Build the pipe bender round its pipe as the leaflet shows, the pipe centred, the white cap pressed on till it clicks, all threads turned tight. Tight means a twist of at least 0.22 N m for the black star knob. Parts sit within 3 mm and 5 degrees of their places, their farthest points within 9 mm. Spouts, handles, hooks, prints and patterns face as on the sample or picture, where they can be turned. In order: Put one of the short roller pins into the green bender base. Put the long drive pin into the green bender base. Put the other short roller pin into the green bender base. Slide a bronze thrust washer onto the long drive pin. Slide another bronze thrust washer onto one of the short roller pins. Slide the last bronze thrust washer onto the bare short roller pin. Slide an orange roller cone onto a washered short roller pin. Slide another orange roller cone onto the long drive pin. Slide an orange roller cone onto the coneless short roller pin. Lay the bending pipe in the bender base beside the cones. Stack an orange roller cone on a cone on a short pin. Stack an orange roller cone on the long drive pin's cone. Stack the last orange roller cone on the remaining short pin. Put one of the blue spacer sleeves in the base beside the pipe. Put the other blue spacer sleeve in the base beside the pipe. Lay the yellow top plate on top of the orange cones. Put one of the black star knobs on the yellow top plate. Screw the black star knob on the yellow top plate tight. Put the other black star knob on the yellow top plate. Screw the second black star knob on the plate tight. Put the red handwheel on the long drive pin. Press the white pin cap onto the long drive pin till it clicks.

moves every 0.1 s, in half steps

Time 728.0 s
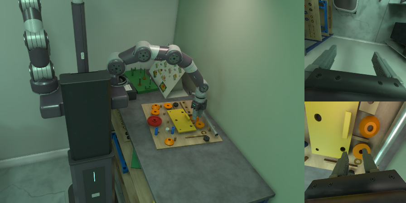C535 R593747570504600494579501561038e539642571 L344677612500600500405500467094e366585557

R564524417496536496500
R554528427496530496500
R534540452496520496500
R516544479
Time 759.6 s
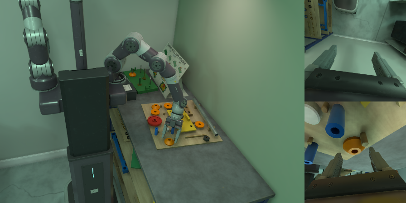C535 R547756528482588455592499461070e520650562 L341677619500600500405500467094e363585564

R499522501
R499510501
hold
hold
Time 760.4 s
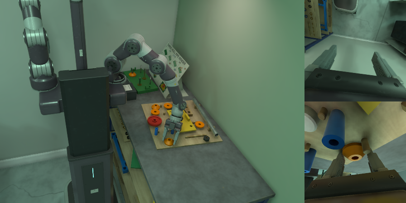C535 R547761528482588456592499461059e520653561 L341677619500600500405500467094e363585564

R499498501500500500490
R499498501500500500490
R497496500
R497476500
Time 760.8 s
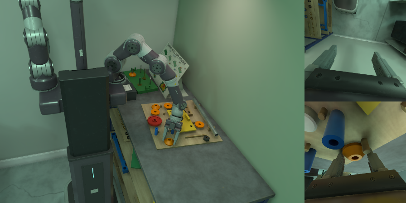C535 R546760528482588456592499461059e520653561 L341677619500600500405500467094e363585564

R499452501
R494440511501496501500
R486444523506490506500
R477458540511482508500
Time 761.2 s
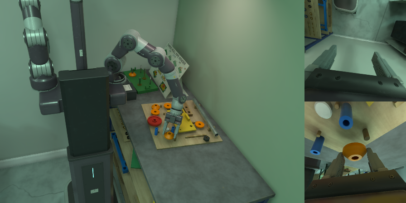C535 R545749531483589457594501466059e517643563 L341677619500600501405500467094e363585564

R472476554517478511500
R466486565518472513500
R465490569520470514500
R463492571521468513500
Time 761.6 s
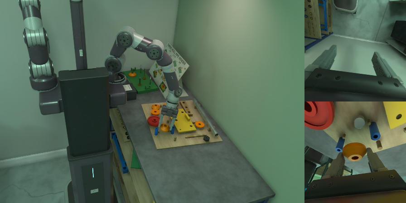C535 R539747545483592465598513487059e514635568 L341677619500600500405500467094e363585564

R463494571521468510500
R465494569521468510500
R467494569521466510500
R470494569520466509500
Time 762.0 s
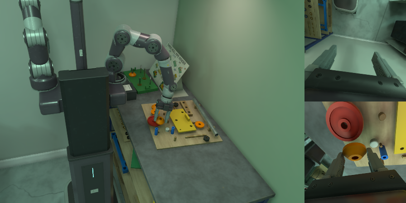C535 R532746559484595474597519513059e511630573 L341677619500600500405500467094e363585564

R472496568518464507500
R473496566518464507500
R473496566518464504500
R474494565517464503500
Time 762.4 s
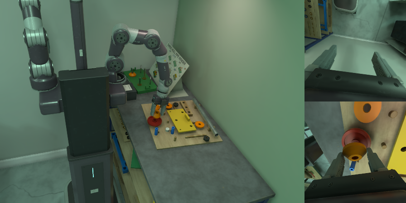C535 R527745573487597481590520539059e509626579 L341677619500600500405500467094e363585564

R476494564517464503500
R480494562517464503500
R482496561516462501500
R482496561514462500500
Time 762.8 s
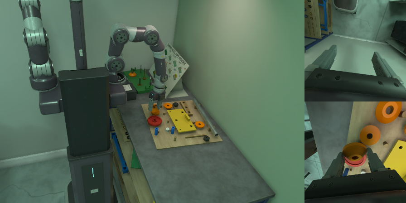C535 R523744584489599487578517560059e507623585 L341677619500600500405500467094e363585564

R484494561514462497500
R486492559514462497500
R486492559513462499500
R486494559511462497500
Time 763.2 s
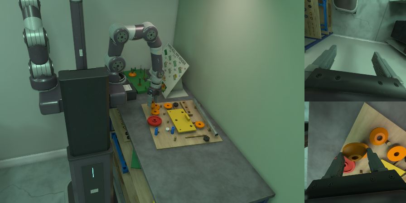C535 R519743598494600494556509582059e504620592 L341677619500600500405500467094e363585564

R489494559513460496500
R490492558513460496500
R490490558511462494500
R490492561510462493500
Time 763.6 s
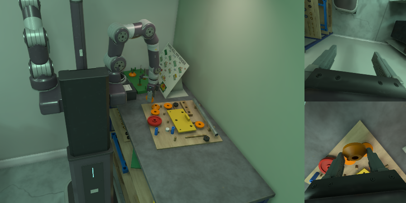C535 R517742610499600500532500595059e500619597 L341677619500600500405500467094e363585564

R491492562510462493500
R491490562510462493500
R491488562510462493500
R493488564508460492500
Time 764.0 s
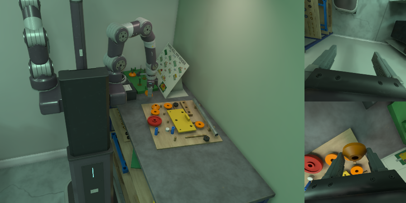C535 R516740623503600506505494600059e496618602 L341677619500600500405500467094e363585564

R494488565508462492500
R493488566508462492500
R491488571510462490500
R491486574508462489500
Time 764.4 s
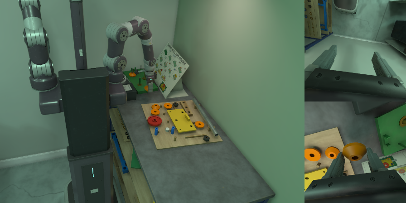C535 R514738637508599513477489597059e491618607 L341677619500600500405500467094e363585564

R491486574508462489500
R490484575508462489500
R491484576508462489500
R491482579508462489500
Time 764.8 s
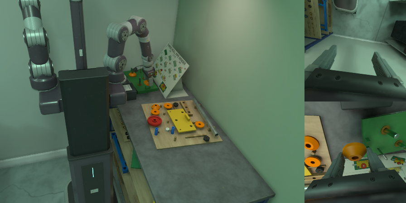C535 R512735653511597520451488586059e488619612 L341677619500600500405500467094e363585564

R490482581508462489500
R489482585510462487500
R487482586509462486500
R487480589509464486500
